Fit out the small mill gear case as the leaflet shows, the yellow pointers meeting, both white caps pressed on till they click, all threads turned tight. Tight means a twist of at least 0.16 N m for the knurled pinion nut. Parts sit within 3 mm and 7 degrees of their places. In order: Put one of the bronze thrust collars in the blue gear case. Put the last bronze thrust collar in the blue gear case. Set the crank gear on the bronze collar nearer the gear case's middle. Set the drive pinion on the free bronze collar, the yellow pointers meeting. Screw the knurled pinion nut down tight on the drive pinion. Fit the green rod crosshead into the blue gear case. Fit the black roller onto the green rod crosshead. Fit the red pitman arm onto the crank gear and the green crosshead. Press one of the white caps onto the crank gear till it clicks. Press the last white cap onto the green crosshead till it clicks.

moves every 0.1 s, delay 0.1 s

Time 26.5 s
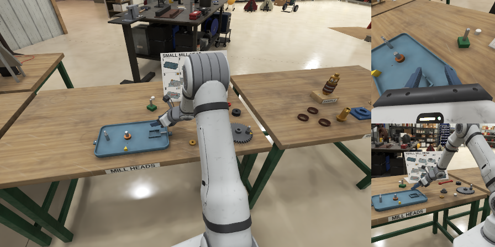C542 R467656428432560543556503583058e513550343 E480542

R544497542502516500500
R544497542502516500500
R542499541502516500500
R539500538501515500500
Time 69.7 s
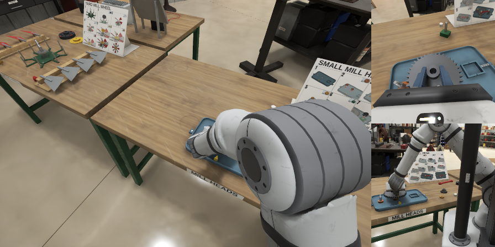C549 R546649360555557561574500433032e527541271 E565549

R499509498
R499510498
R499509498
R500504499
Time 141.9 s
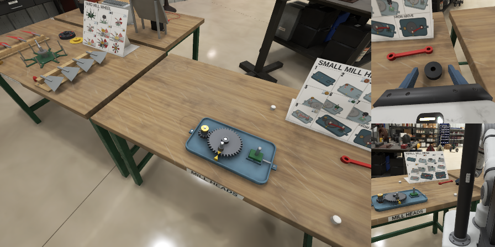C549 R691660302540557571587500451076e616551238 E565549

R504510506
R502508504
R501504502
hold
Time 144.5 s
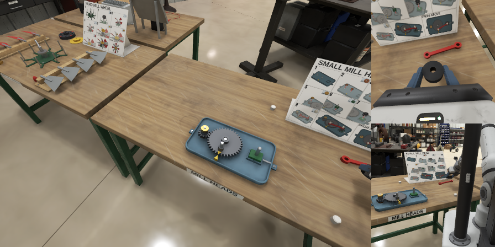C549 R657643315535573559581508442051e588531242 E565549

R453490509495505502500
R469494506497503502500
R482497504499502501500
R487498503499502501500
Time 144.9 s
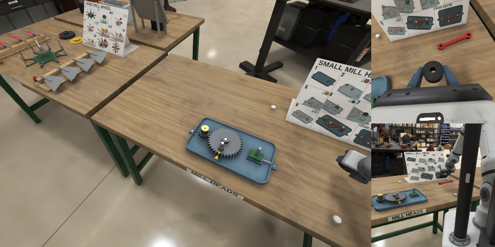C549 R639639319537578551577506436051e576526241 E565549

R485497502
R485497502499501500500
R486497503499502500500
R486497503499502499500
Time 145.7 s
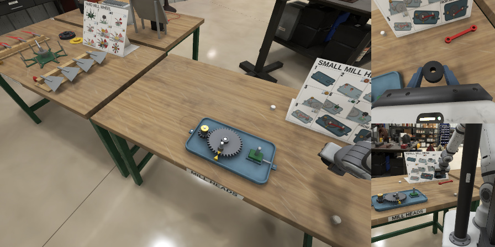C549 R623637323540580545572503430051e566523241 E565549

R444497511501506495500
R445498511502505494500
R444500510503504493500
R443501509505504493500
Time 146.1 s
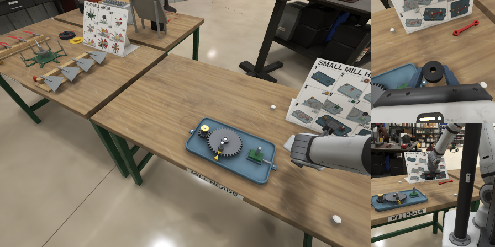C549 R600635329551575542565498424051e555522243 E565549

R445503507506502493500
R448504505507501493500
R453505502507500494500
R459504501507499495500
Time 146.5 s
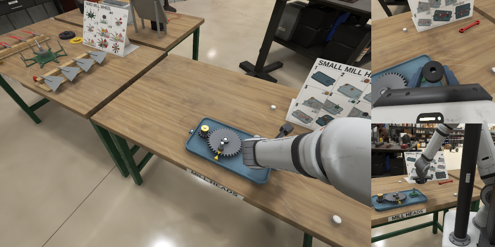C549 R578637332560566545562497422051e544524249 E565549

R467503499505498496500
R475503499504498497500
R485502499503499498500
R494501499
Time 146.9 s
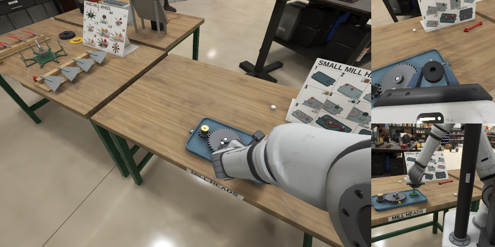C549 R563638332563558551563500423051e536526252 E565549

hold
R500499500
hold
R504500504
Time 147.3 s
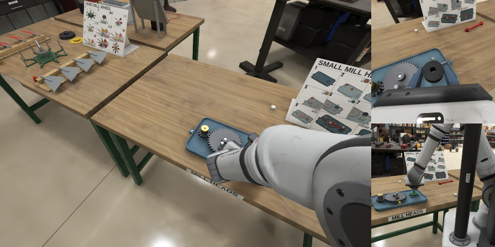C549 R561639332563557552564500423051e535527253 E565549

R512501510
R520502517
R526502522
R525504521
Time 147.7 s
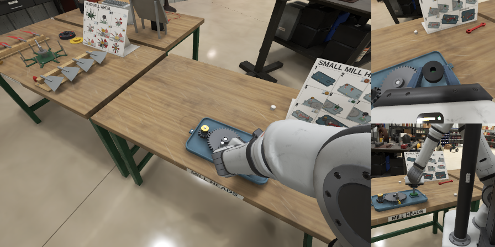C549 R567639337563557552564500423051e537528255 E565549

R520505517
R512506510
R505506504
R501507500
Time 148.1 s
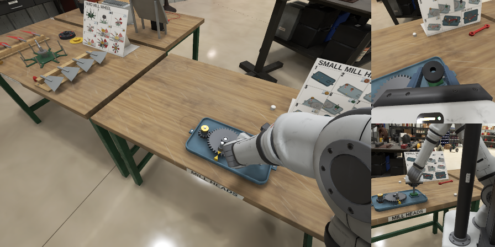C549 R575642343563557552564500423051e541531261 E565549

R500506499
R500505500
R500505500
R500508500
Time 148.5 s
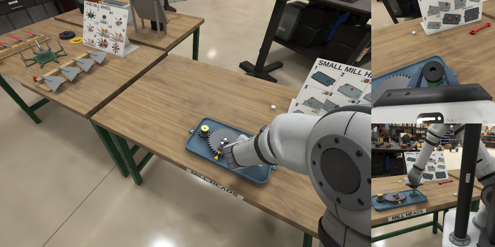C549 R575645343563557552564500423051e541532263 E565549

R499512499
R500515499
R500515500
R500514500
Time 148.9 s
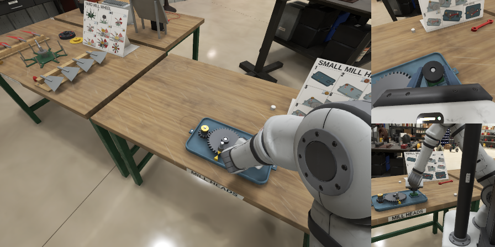C549 R575650343563557552564500423051e541535266 E565549

R499512500
R499510499
R500508499
R500505500
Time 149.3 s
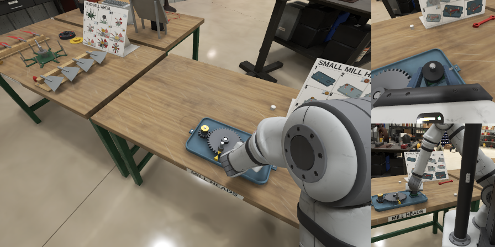C549 R575655343563557552564500423051e540538271 E565549

R500502500
R500500500
hold
R500499499500500500512
R500500500
hold
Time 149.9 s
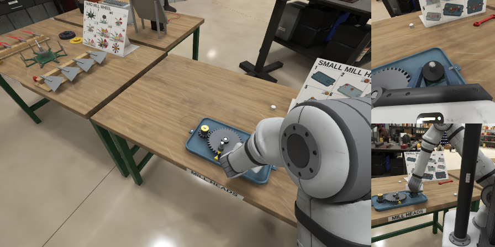C549 R575656343563557552564500423051e540539272 E565549

R500500500
hold
R500493499
R500483500
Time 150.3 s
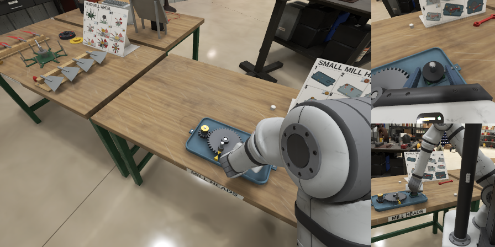C549 R575656343563557552564500423063e540539272 E565549

R502474501500501500500
R505469503
R512473506500503500500
R520481510500506500500
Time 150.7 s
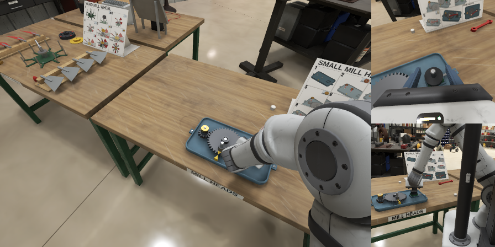C549 R576647344564557552563500422063e541534265 E565549

R530492514500510500500
R540499517500512500477
R549503517500514500500
R553504515500515500500
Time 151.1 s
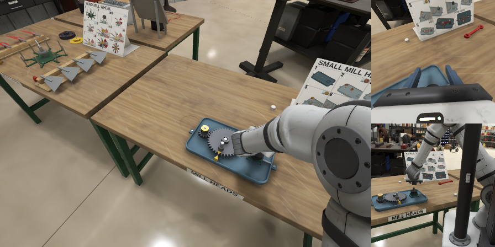C549 R587642349569558543553500415063e546535267 E565549

R555505512500516499500
R555505508500516499500
R555505504500516500500
R555505501501516500500
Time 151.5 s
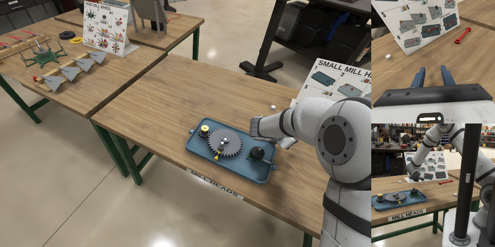C549 R610645353578557526533499406040e555543275 E565549

R554505497501517499500
R554506494500517499500
R553506491500516500500
R554506488500516500500
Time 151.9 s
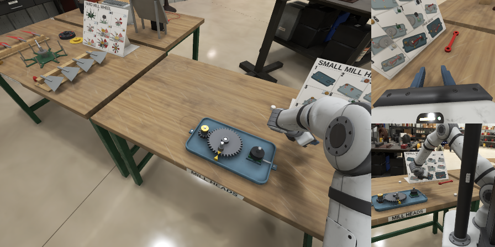C549 R633647352582557508509500400040e566551281 E565549

R553506485500516500500
R552507483500516500500
R550507481500515500500
R548507480500514499500
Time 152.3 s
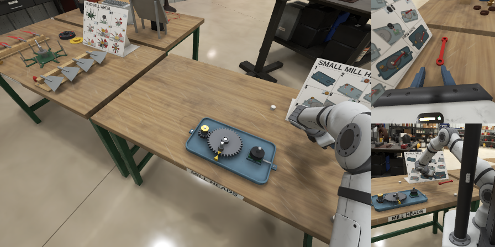C549 R654650346581558489486500401040e578560284 E565549

R542506480500513499500
R536505482500511500500
R528503485500508500500
R522503487500506500500
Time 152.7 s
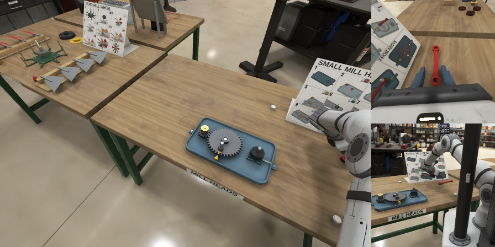C549 R672652338577557474468500405040e588569285 E565549

R513502492500504500500
R505501496
hold
R500499500500500499500
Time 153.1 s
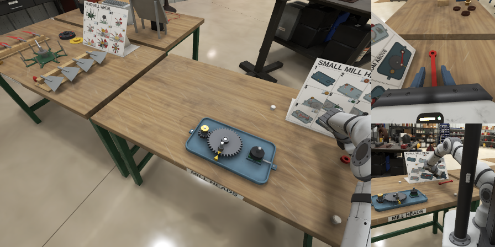C549 R678654334575558469462499408040e592572284 E565549

hold
hold
R502503499
R506509498
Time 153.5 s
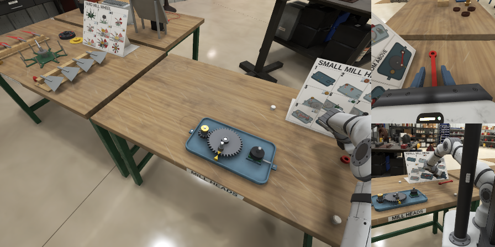C549 R679653334576557469462500408040e592572284 E565549

R510515497
R512518496
R511517495
R510515496
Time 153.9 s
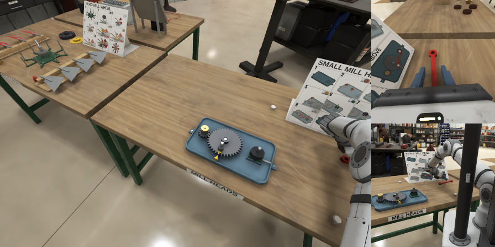C549 R682659333576557468462500408040e595576285 E565549

R507512497
R505508498
R503505498
hold
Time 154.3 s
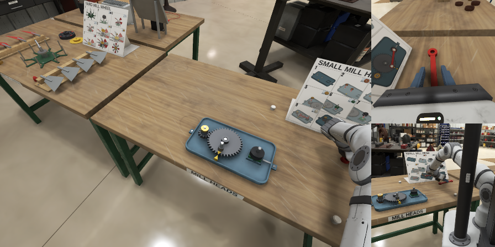C549 R685664331576557469462500408040e597580285 E565549

hold
hold
hold
R500500500500500500467
hold
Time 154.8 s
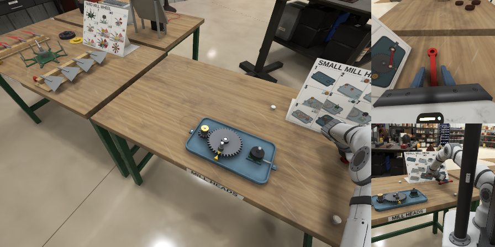C549 R686665331576557469462500408040e597580285 E565549

hold
R500499500
hold
hold
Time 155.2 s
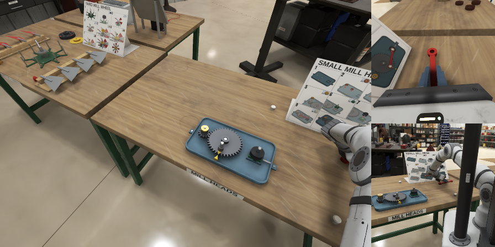C549 R686665331576557469462500408016e597580285 E565549

hold
R500492501
R499482503501499500500
R497470507501495500500
R494463512500490500500
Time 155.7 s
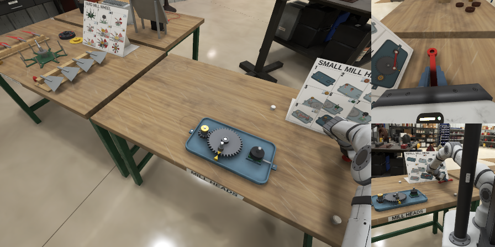C549 R685660332576557470463500407015e597578284 E565549

R492460518500485500500
R490463521500482500500
R488466522500481500500
R486468521500481500500
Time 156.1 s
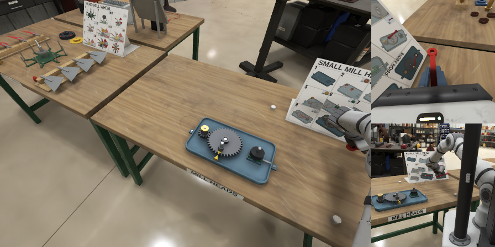C549 R682645339581558487484500401015e592566280 E565549

R485469520501481500500
R484471519500480500500
R483474518500480500500
R481476517500480500500
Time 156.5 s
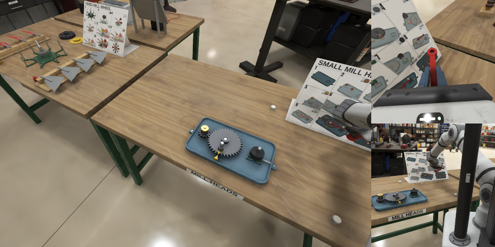C549 R676633348581558510512500401015e587554275 E565549

R479478515500481500500
R478479514500481499500
R477481513500481500500
R476483512499480500500
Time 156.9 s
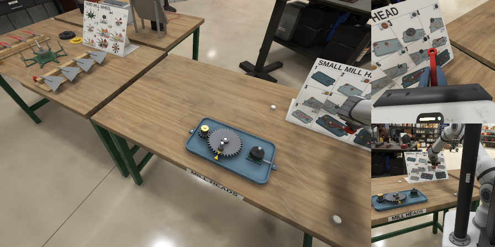C549 R668625354576557532539500408015e582545268 E565549

R475486511499480500500
R474489510499480500500
R473491509499481501500
R472492507499481501500
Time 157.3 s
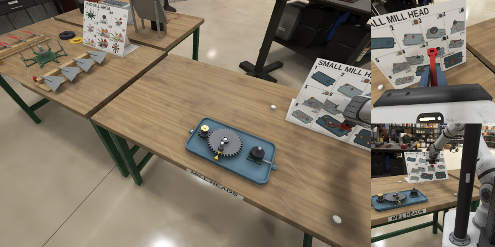C549 R657619359563558551563499423015e579538262 E565549

R471493507499481501500
R471496506498480501500
R471496506499480501500
R470497505499480500500
